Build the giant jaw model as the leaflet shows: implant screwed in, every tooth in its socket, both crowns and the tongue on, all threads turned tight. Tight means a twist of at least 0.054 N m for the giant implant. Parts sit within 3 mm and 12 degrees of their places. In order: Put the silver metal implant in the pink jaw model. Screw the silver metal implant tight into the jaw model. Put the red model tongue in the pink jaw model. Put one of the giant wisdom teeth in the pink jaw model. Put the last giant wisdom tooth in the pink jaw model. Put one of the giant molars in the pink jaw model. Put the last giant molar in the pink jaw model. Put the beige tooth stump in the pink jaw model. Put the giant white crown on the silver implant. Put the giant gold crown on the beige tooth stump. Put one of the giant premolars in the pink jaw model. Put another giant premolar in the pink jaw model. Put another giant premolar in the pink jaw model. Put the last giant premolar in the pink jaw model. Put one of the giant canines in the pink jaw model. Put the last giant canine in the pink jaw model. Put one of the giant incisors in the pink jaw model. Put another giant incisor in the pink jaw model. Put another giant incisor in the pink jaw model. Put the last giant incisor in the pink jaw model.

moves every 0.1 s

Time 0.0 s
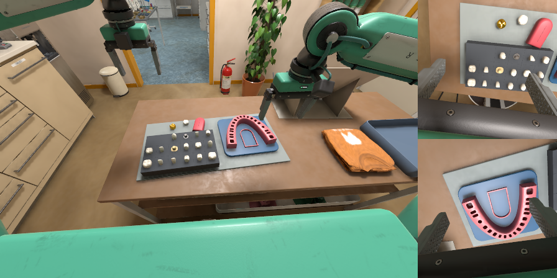C551 R554580332499600499400499493110e639536298 L441564368499600499600501507110e377520302

R500499499 L500499499
B500495497
B499482489
B499466479
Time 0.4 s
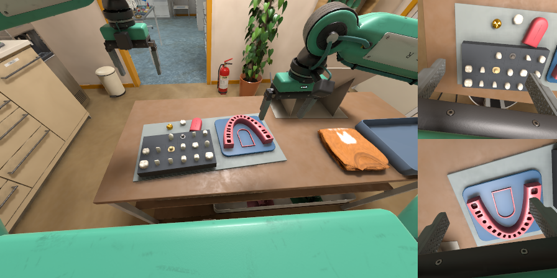C551 R555579332500600499400500493110e639536298 L442564368500600499600500507110e377520301

B498454473
B498451471
B498457474
B499470481
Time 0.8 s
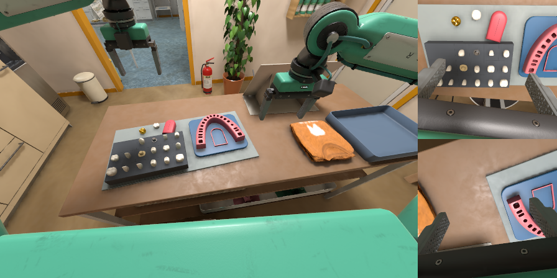C551 R554580332499600499400499493110e635536298 L441564368499600499600501507110e373520301

hold
hold
hold
hold
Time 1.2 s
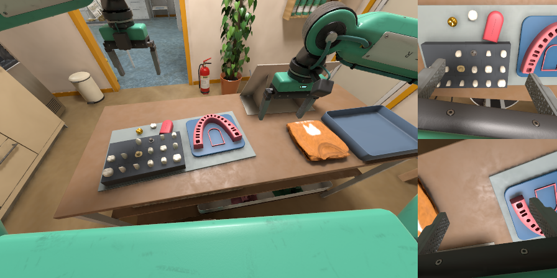C551 R554579332500600499400500493110e640536298 L441564368500600499600500507110e378521302

hold
hold
hold
hold
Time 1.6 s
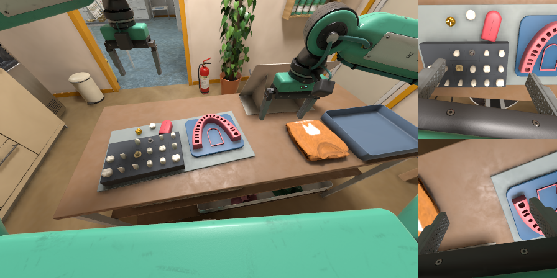C551 R554580332499600499400499493110e639536297 L441564368499600499600501507110e377520302

R500497508499508500500 L496515494500499500460
R501495517498517501500 L495531488500497500460
R501494527497524502500 L493544484500496500460
R502493532497529502500 L491549482500495499460e482519493
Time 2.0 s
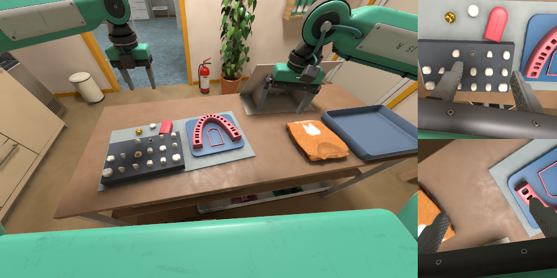C551 R555578341497600496402498520110e638536299 L439578364499600499599501511054e372525301

R503492535496532503500 L491552481500495499467
R502491535497532504500e491495509 L491552481501495500500
R502491535498532504500e491494508 L491552481501495500500
R502491535498532504500 L491552481500495500500
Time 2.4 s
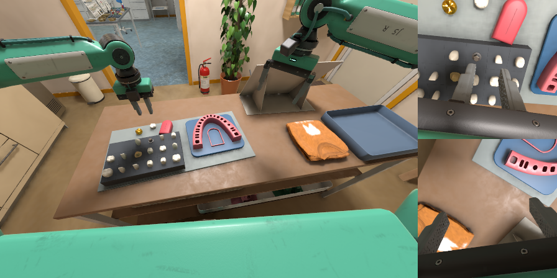C551 R556575356490599494422496562110e635534303 L435600356500600500598500519032e365534297

R502492536499532504500 L491552481500495499500
R502492537499532504500 L492551482500495499500e490521495
R502492537500532505500 L493543484e494515497
R502491537500532505500 L495532487500498500500e495513498
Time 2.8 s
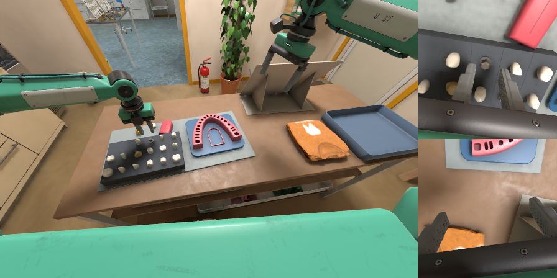C551 R557572372481598499460494591110e631533306 L432620349500600500597500524032e360542294

R503492537501532505500 L497517492
R502492537502532505500 L499506497
R503492538502532505500
R503491538503532504500e487493509
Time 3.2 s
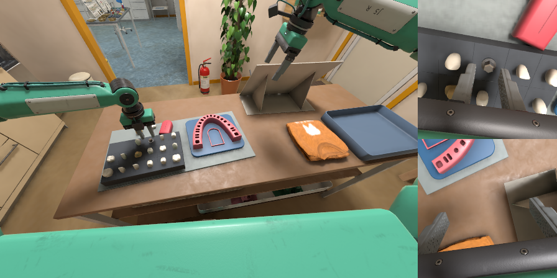C551 R559569389476597510506492599110e627532309 L432624348500600500597500525032e359545294

R504491538503532504500e486492509
R504490538504532504500e485492510
R505491539504532504500
R504492539504532503500
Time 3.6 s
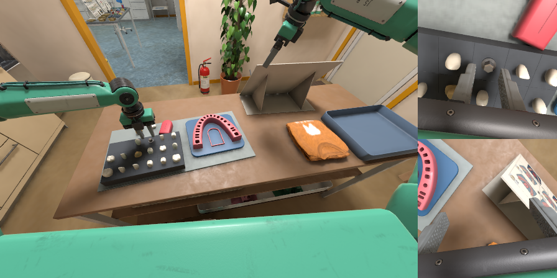C551 R561566405479595524551489585110e622528313 L432623348500600500597500525032e359545294

R505492538505532502500
R505491538505532502500
R506491538506532502500
R506491537506531501500
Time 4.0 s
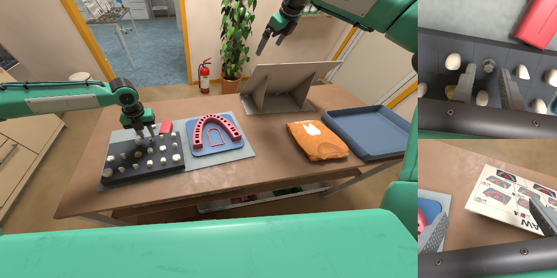C551 R563563422491592537584487552110e613525318 L432623348500600500597500525032e359545294

R506493531505527500500
R504494523504521500500
R502496512502512499500
R501497503501504499500
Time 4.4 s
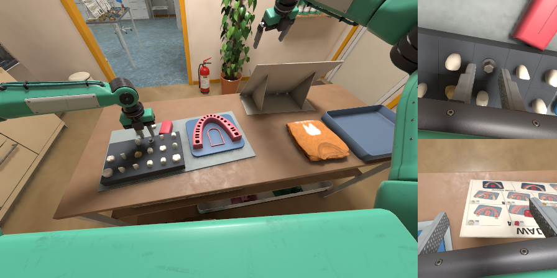C551 R565561430502591542595485529110e603523323 L432623348500600500597500525032e359545294

hold
hold
hold
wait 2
R501499498 L501499499
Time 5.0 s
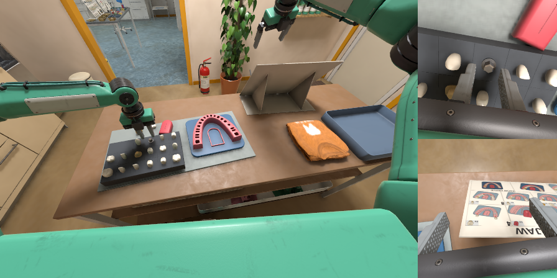C551 R565561430502591542594485529110e603523323 L432623348500600500597500525032e359545294

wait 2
R500499498
hold
L501503498
L501510498
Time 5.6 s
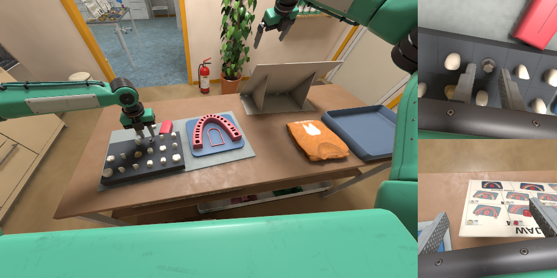C551 R565561430502591542594485529110e603523323 L432624348500600500597500525032e359545294

L501514498
L501513498
L501509499
L501504499
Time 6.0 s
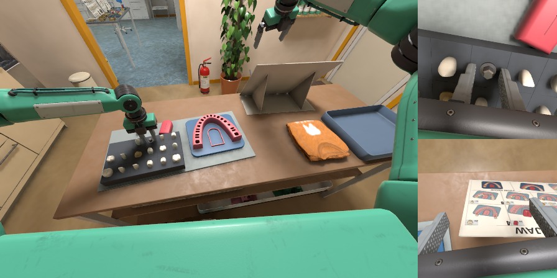C551 R565561430502591542594485529110e603523323 L433629347500600500597500525032e360548295

hold
hold
hold
L500499499500500500468
hold
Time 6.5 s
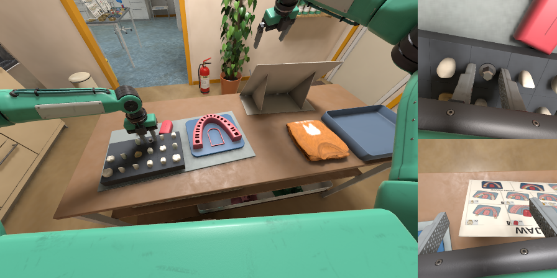C551 R565561430502591542594485529110e603523323 L433629347500600500597500525029e360548295

hold
hold
L500496499
L500484499
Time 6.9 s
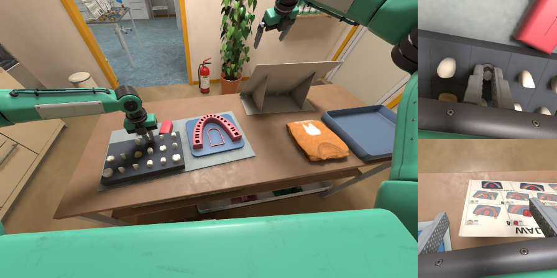C551 R565561430502591542594485529110e603523323 L433629347500600500597500525012e360548295

L502470499e501486498
L512462502e508481505
L525463505
L538478509
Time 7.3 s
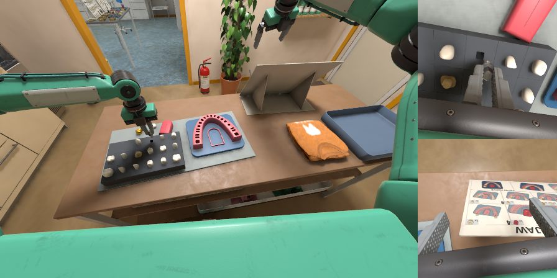C551 R565561430502591542594485529110e604523323 L438616349500600500597500525012e363541297

L548493512
L552502513e542497537
L553502512e543497534
L552501512e544499531
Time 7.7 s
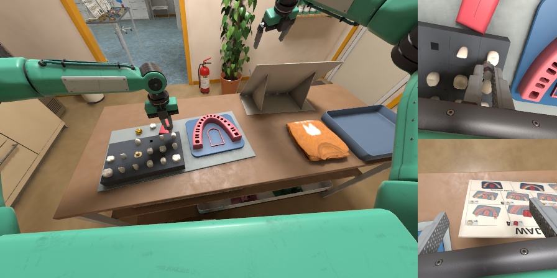C551 R565561430502591542594485529110e603523322 L458615354500600499597500525012e378539311

L552502512e546502529
L552502512
L553502512
L553502513
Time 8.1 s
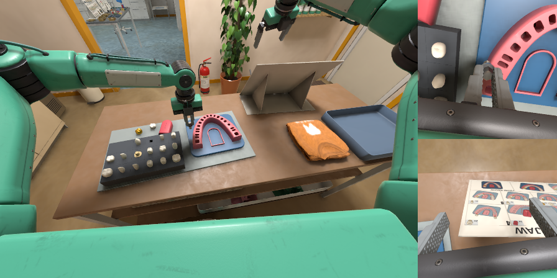C551 R565561430502591542594485529110e603523322 L480616360500600499597500525012e398539322

L552502513e551505519
L551502512e552505516
L551502512e552507513
L552502513e552510510
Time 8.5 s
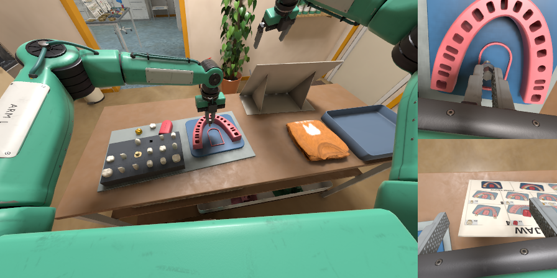C551 R565561430502591542594485529110e603523322 L502617365500600499597501525012e419542329

L550501513e551510507
L543501511
L532501508
L517500504
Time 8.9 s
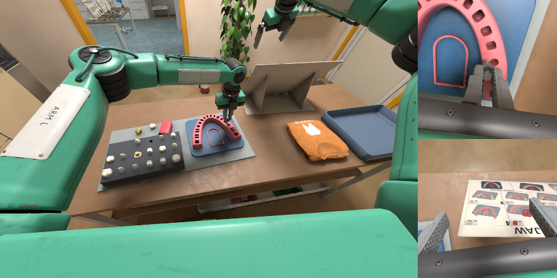C551 R565561430502591542594485529110e603523322 L520618370500600499597500525012e438545331

hold
hold
hold
hold
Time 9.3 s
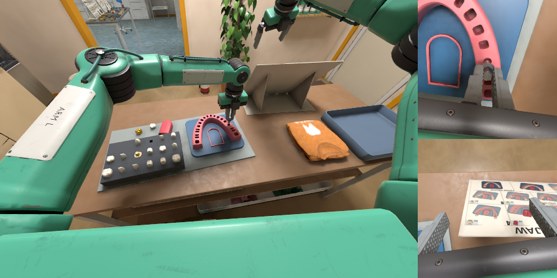C551 R565561430502591542594485529110e603523322 L522618371500600500597500525012e439546331

hold
hold
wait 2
L499500499
L499502498
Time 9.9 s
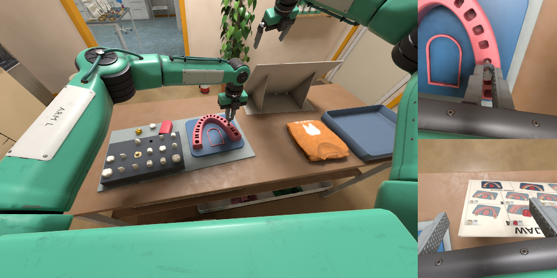C551 R565561430502591542594485529110e603523322 L522618371500600500597500525012e439546331

L500504498
L500505498
L499505499
L499504499
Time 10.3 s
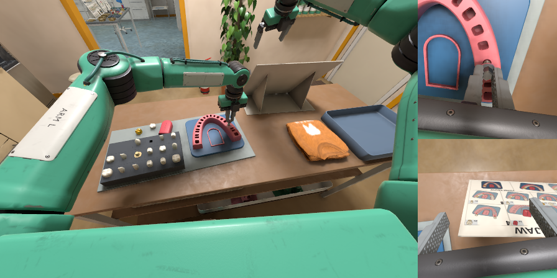C551 R565561430502591542594485529110e603523322 L522621370500600500597500525012e439547331

L499504499
L499505499
L499505499
L499505499
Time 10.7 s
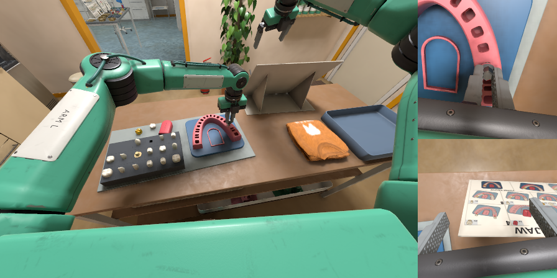C551 R565561430502591542594485529110e603523322 L522623371500600500597500525012e440549331

L499505499
L499505499
L499503499
L499499499
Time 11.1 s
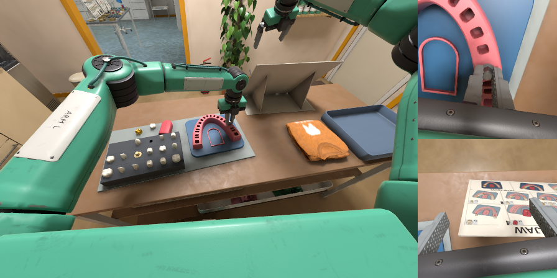C551 R565561430502591542594485529110e603523323 L522625371500600500597500525012e440550331

hold
hold
hold
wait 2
L500499499500521500500
